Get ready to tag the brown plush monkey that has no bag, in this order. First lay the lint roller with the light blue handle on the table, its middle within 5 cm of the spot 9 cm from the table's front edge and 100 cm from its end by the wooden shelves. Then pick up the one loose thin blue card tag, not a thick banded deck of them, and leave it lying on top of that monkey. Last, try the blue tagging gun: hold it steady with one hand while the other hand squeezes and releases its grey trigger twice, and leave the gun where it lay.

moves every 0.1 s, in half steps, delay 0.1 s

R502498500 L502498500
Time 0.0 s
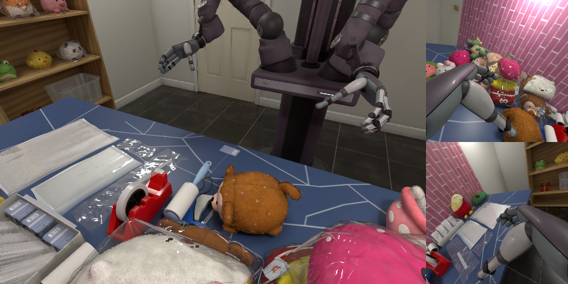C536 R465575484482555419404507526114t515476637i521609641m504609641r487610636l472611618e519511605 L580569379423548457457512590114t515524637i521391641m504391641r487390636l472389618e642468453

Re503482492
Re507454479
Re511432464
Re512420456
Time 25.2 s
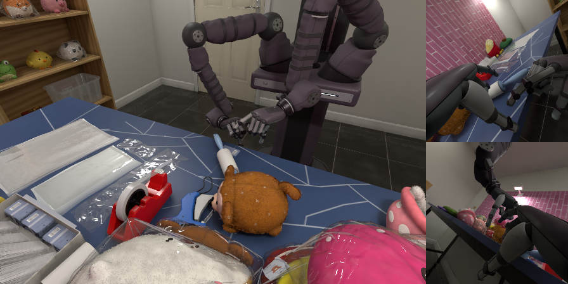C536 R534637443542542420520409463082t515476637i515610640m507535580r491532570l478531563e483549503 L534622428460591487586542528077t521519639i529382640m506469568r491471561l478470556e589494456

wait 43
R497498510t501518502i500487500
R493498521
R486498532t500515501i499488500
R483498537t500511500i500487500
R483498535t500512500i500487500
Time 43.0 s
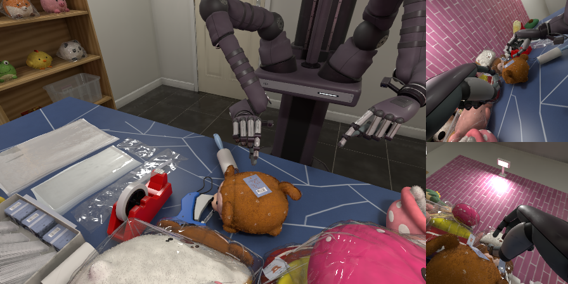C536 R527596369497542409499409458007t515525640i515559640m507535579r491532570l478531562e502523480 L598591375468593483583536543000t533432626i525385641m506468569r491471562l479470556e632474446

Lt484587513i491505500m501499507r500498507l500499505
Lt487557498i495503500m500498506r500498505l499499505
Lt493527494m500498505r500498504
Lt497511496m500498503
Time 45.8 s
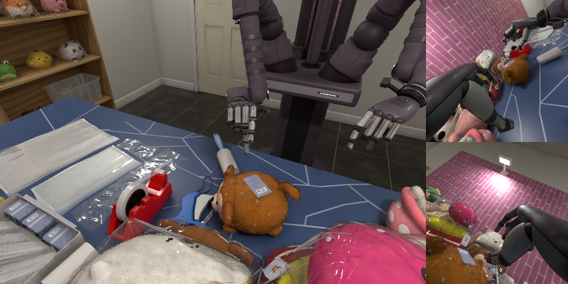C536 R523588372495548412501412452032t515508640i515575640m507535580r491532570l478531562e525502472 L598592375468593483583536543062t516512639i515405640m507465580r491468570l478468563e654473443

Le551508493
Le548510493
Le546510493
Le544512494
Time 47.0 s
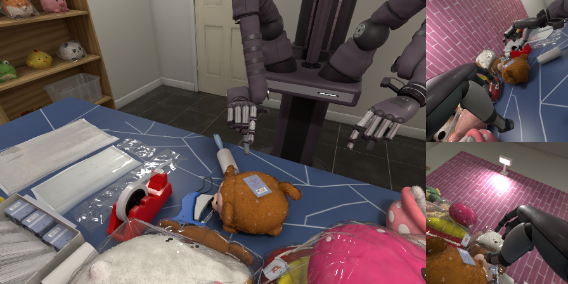C536 R523588372495548412502412452032t515508640i515575640m507535580r491532570l478531562e525502472 L598591375468593483583536543062t515512639i515404640m507465580r491468570l478468563e675479441

Le542522494
R498498502 L499498504e539522492
R479498495508502503500 L479504509495504497500e514516488
R454500487520502509500 L456512518489508494500
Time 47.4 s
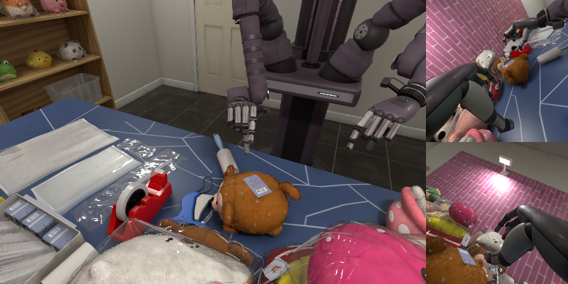C536 R523588372495548413502413451032t515508640i515575640m507535580r491532570l478531562e525502472 L598592375469593483583536543062t515512639i515405640m507465580r491468570l478468563e681482440

R432500478528502512500 L421522530480516489500
R420502475535504515500 L397528539472522486500
R415502472537504515500 L381534546467524485500
R413502472537504515500 L374536549465526483500
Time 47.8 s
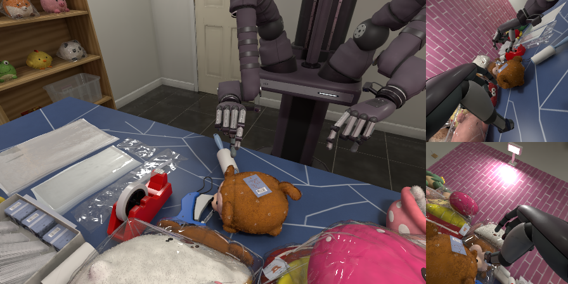C536 R511589368490562422507422437032t515508640i515575640m507535580r491532570l478531562e525498475 L583596380472592474589535529062t515512639i515405640m507465580r491468570l478468563e669482435

R415504472537504515500 L372538549465526481500
R415502472537504515500 L371538547465526481500
R415502470537504517500 L371538545465526481500
R415502470535504517500 L371536541465526483500
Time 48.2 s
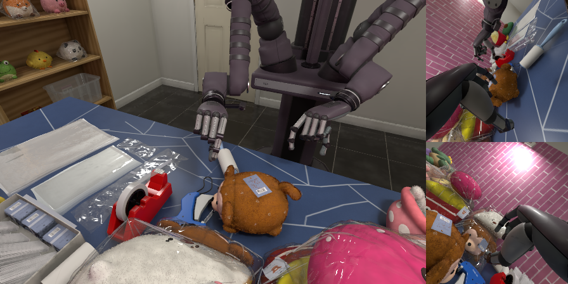C536 R495591363482577438512440421032t515508640i515575640m507535580r491532570l478531562e525497475 L560603387477588459595529508062t515512639i515405640m507465580r491468570l478468563e647484431

R417504470535504517500 L370536539467526483500
R417506470535504515500 L370536537469524484500
R417506470537504515500 L369536533472522486500
R417506470537504515500 L369538529472522486500
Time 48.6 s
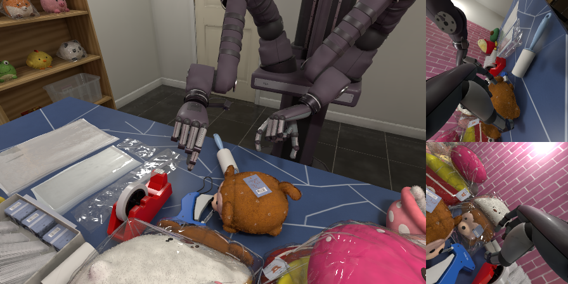C536 R483593359475584453515455412032t515508640i515575640m507535580r491532570l478531562e524501473 L542608391478583449597521492062t515512639i515405640m507465580r491468570l478468563e624488432

R421508469537504517500 L369538527474520486500
R427512468535504517500 L366538525474520486500
R435518469535504517500 L368536523474520488500
R443524470533506515500 L368536521472522488500
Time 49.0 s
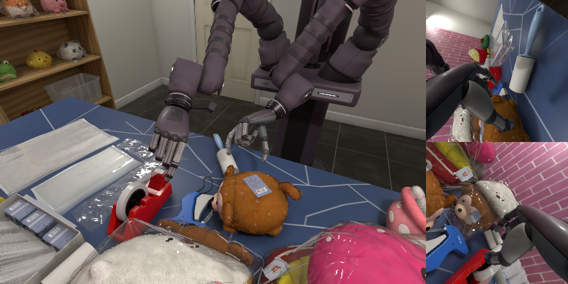C536 R471596354467590471517475405032t515508640i515575640m507535580r491532570l478531562e517511472 L521614394478577440597511479062t515512639i515405640m507465580r491468570l478468563e603495438

R453542470524512513500 L372536508474516488500
R471564468515518506500 L377536490476510487500
R495580468507520503500 L393530461482494490500e402586561
R517582467502518502500 L414522440491482495500
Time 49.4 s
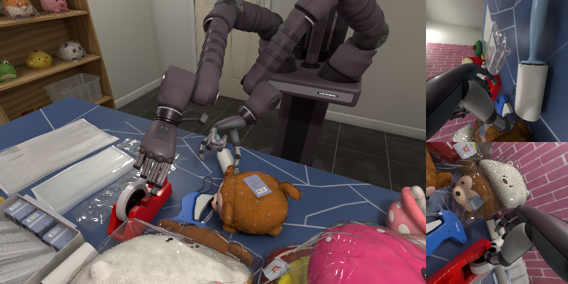C536 R464605350461591484510487401032t515508640i515575640m507535580r491532570l478531562e516528466 L501620392480570431596501472062t515512639i515405640m507465580r491468570l478468563e584507449

R526572472500514502500 L438514432496476499500
R505496503500500500500 L502498502500500500500
L522492525
hold
